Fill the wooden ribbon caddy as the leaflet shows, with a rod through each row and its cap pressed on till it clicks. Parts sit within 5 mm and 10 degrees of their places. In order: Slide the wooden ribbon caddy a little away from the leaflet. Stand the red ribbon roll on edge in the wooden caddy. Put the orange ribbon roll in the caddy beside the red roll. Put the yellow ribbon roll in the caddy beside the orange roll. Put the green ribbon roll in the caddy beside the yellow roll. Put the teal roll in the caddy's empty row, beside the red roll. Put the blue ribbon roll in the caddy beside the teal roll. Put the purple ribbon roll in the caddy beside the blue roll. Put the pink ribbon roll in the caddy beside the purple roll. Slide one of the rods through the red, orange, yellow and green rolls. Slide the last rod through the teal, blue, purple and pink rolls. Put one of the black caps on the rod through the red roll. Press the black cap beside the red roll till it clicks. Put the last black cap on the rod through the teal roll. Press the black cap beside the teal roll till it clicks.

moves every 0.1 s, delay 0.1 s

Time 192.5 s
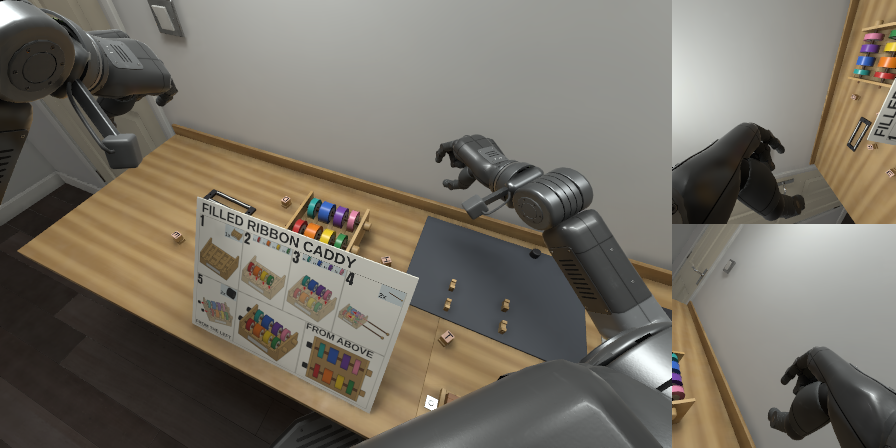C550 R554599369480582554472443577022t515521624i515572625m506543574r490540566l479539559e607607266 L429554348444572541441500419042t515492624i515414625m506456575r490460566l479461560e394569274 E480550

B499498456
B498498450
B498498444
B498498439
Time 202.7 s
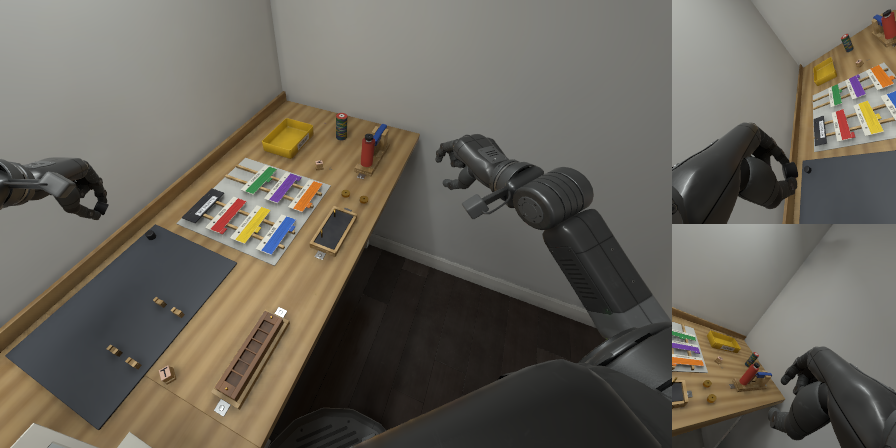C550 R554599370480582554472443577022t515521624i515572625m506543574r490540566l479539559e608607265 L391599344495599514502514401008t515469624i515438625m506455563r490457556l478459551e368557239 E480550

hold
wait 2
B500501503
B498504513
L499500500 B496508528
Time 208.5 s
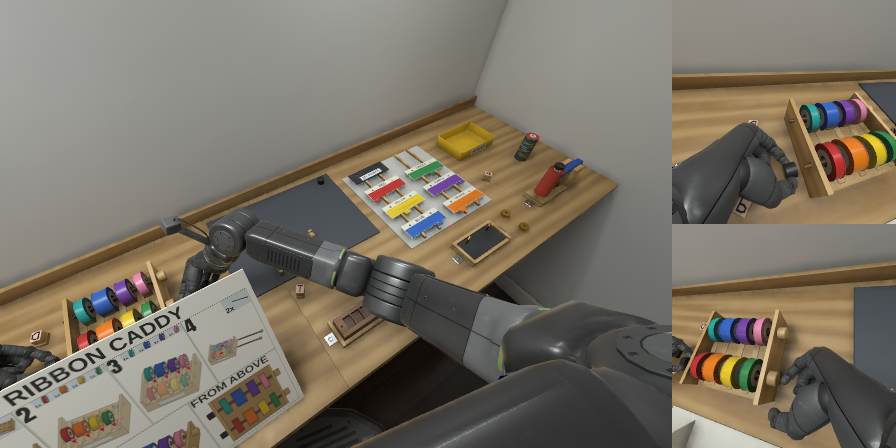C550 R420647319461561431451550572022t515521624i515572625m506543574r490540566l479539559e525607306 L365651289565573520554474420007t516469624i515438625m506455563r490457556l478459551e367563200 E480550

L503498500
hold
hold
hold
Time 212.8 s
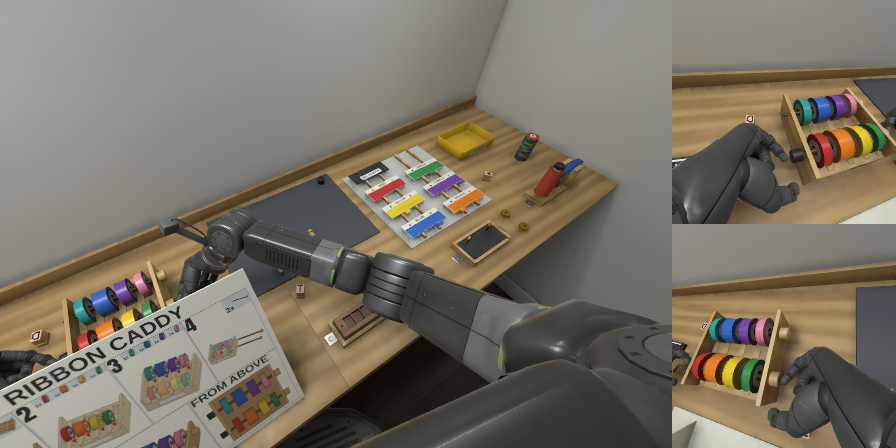C550 R419647319461561431451550572022t515521625i515572625m506543574r490540566l479539559e525606307 L369648285564574519554474420018t515477624i515430626m507457574r490460566l479461560e368560196 E480550

hold
hold
hold
L503498501
L504497502
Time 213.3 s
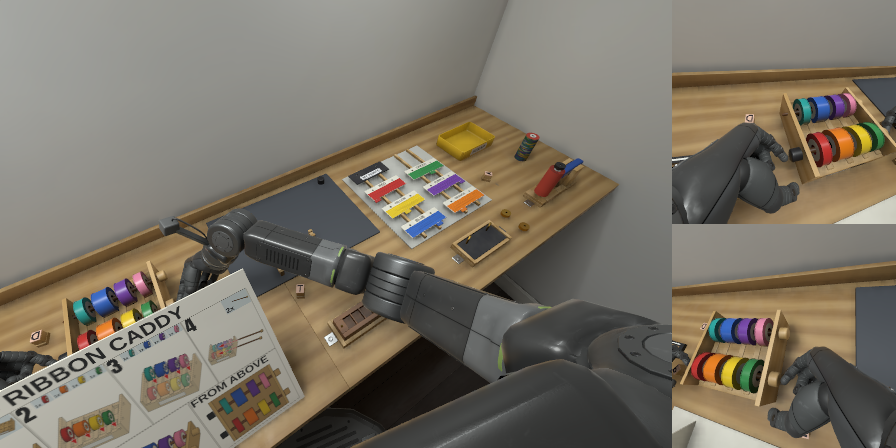C550 R419647319461561431451550572022t515521625i515572625m506543574r490540566l479539559e525606307 L369648285564574519554474420018t515477624i515430626m507457574r490460566l479461560e368560196 E480550

R501499500 L505497503
R500499499 L506498503
R497498495e497495502 L511498504
R492497490e495492505 L517497505
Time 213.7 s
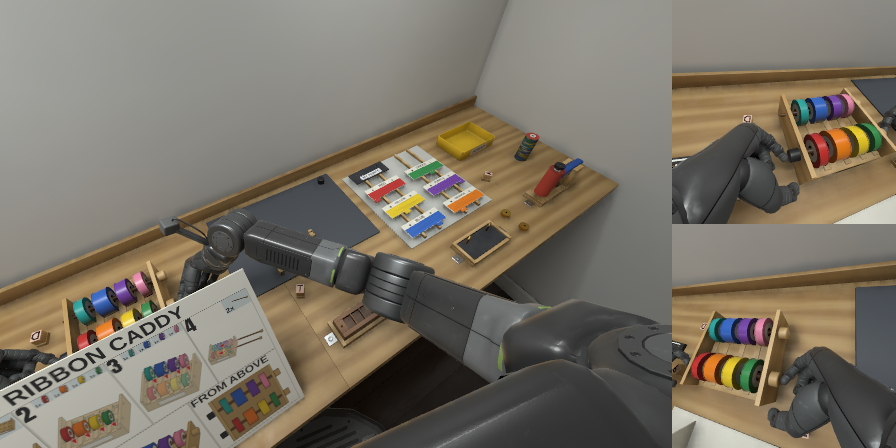C550 R419647319461561431452550572022t515521625i515572625m506543574r490540566l479539559e525605308 L370648286564574519554474420018t515477624i515430626m507457574r490460566l479461560e368559196 E480550

R489496485i500500501e493490507 L524496506i500500499
R486496482i501500501e491491505 L529497508
R486496481499498502500e490494501 L528497510
R487496482 Li502507500
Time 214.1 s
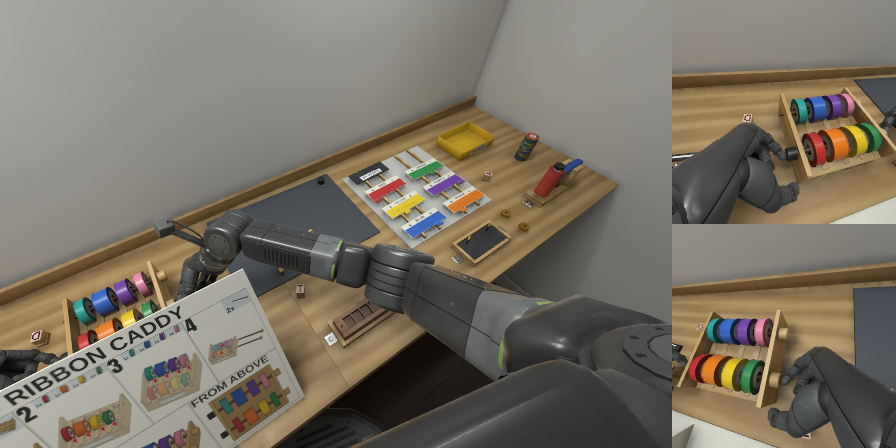C550 R419647319461564433455550574021t515521625i514572625m506543574r490540566l479539559e525602311 L372648285561576520558475422021t515477624i513423625m507457574r490460566l479461560e368558195 E480550

R491497486 L519499511i503510500
R494498490i502501502 L513500510i503511500
R497499494 L508501509i503513500
R500499498 L505500506i503512499
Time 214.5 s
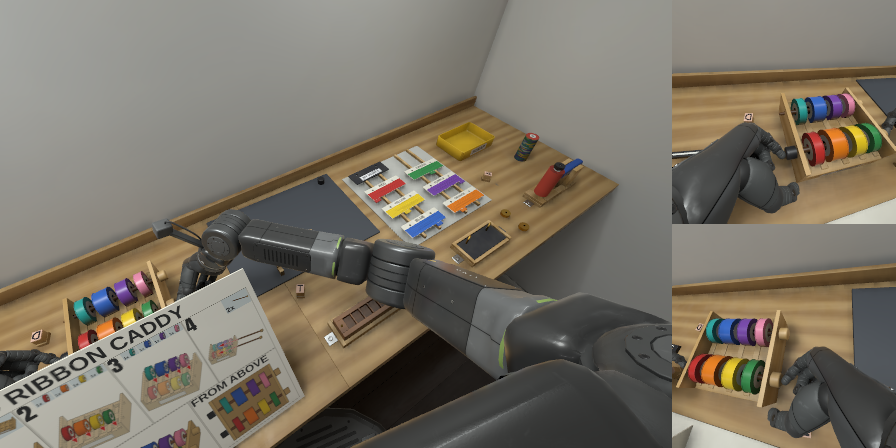C550 R419647319461564433454549574022t515521625i514572626m506543574r490540566l479539559e526602312 L372648286562576521558474422020t515477624i514427626m507457574r490460566l479461560e368558196 E480550

R503500500 L503500504i503511499
R504500501i503499500 L500500502
R504500501 L499499500501502499500
R503499500i502498499 L498499498
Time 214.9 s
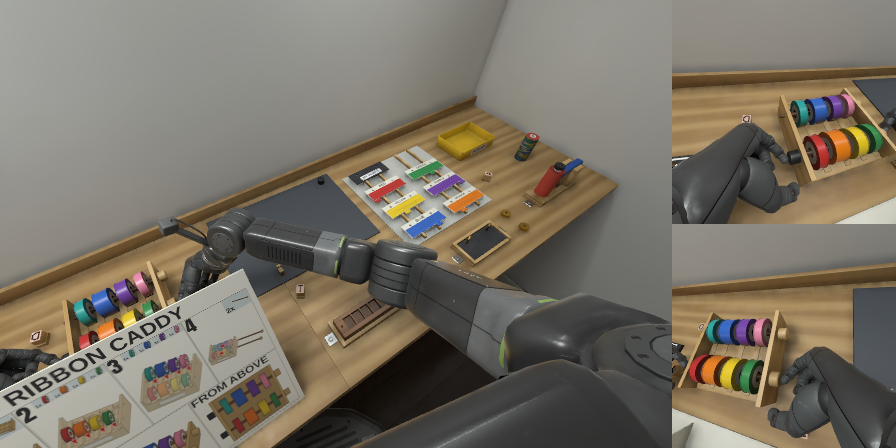C550 R420647320461562432452550572022t515521625i516573626m506543574r490540566l479539559e527602311 L371648286564575519555474421015t515477624i516435625m507457574r490460566l479461560e368560196 E480550

R503499500 Li501500500
Ri499500500 Li499496500
Ri498500500 Li498494501
Ri498500500 Li498494501
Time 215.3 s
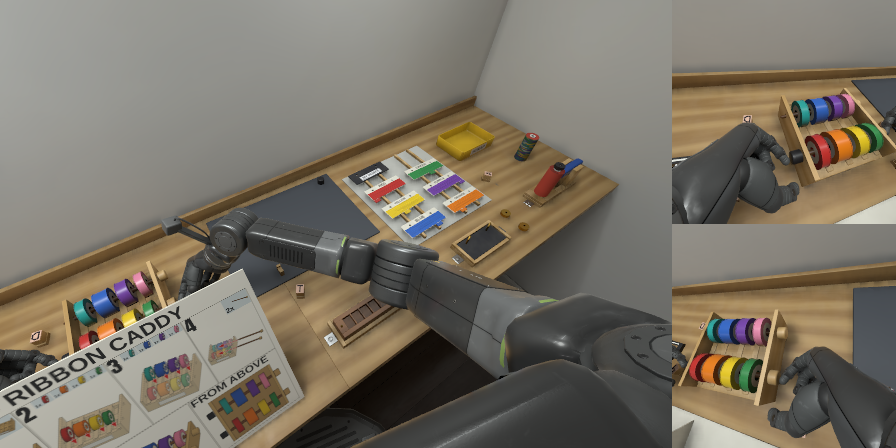C550 R420647320462562431451550572022t515521625i516572626m506544574r490540566l479539559e527602312 L370648286564574519554474420015t515476624i516435625m507457574r490460566l479461560e368560196 E480550

hold
hold
hold
L497502507500499500500
L495505514500497500500
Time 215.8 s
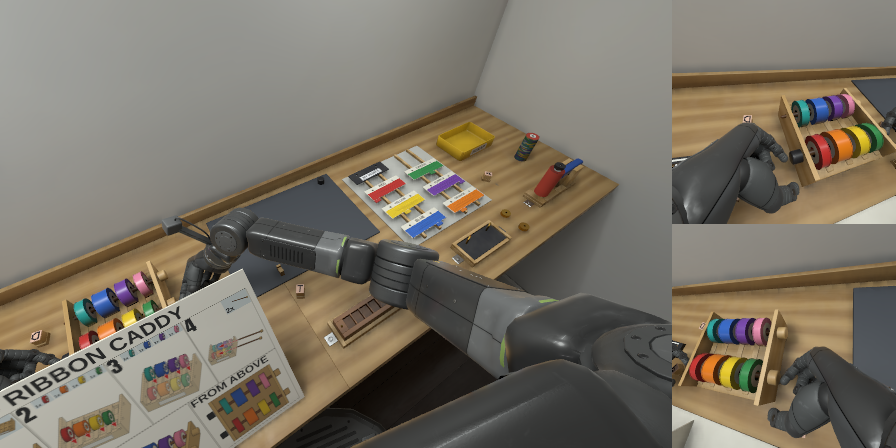C550 R420647320462561431451550572022t515521625i515572626m506544574r490540566l479539559e527602312 L370648286564574519554474420018t515476624i515430626m507457574r490460566l479461560e368560197 E480550

L500504518
L508502516e499504510
L510499510e499501507
L507498504e499499504
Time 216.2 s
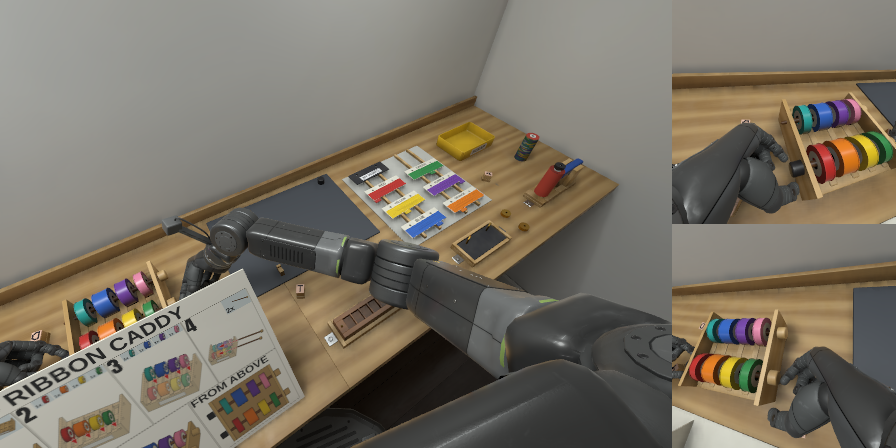C550 R420647320462561431451550572022t515521625i515572626m506544574r490540566l479539559e527602311 L371650292564574521556474421018t515476624i515430626m507457574r490460566l479461560e367563201 E480550

hold
hold
hold
Lt500496500i500504500
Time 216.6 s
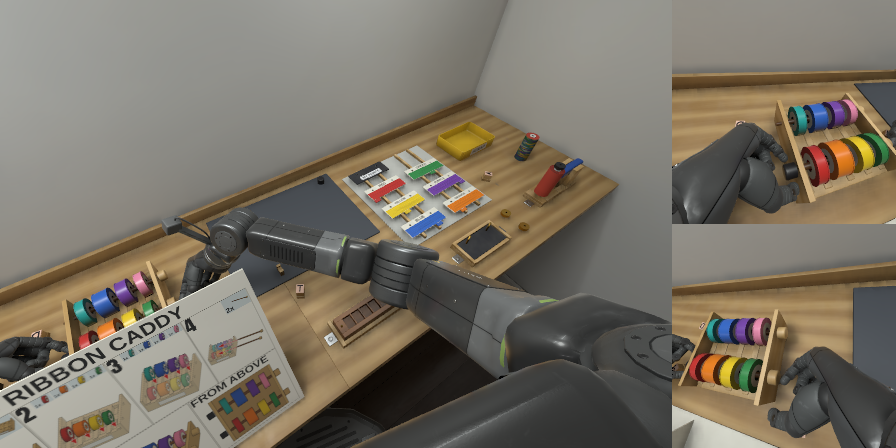C550 R420647320462562431451550572022t515521625i515572626m506544574r490540566l479539559e527602312 L371650292564574521556474421018t515476624i515430626m507457574r490460566l479461560e367562201 E480550

Lt500494500i500506500
Lt500494500i500507500
Lt500495500i500507500
Lt500496500i501507500
